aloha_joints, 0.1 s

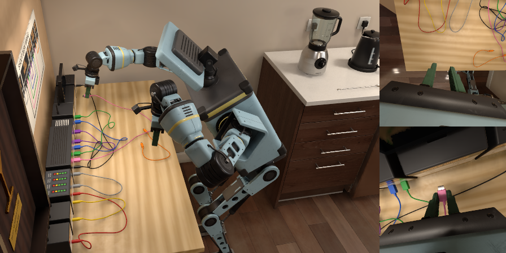R joints 122 50 -83 68 82 -82 22, 669 -426 100, 26 -1 -96, -7 -100 -1, 19. L joints 147 58 -71 113 115 -115 50, 410 287 320, 13 -3 -99, -22 -98 0, 31. Torso joints 333. Base. Camera 566 1364 1184, -20 -78 -59, -97 22 5
[2.574, 1.014, -1.239, 1.971, 2.006, -2.005, 0.874, 0.28, 2.129, 0.870, -1.449, 1.179, 1.430, -1.430, 0.378, 0.17, 0.333, 0.000, 0.000, 0.000]

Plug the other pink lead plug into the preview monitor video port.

[2.574, 1.014, -1.239, 1.972, 2.007, -2.005, 0.874, 0.28, 2.098, 0.803, -1.444, 1.104, 1.425, -1.391, 0.319, 0.09, 0.333, 0.000, 0.000, 0.000]
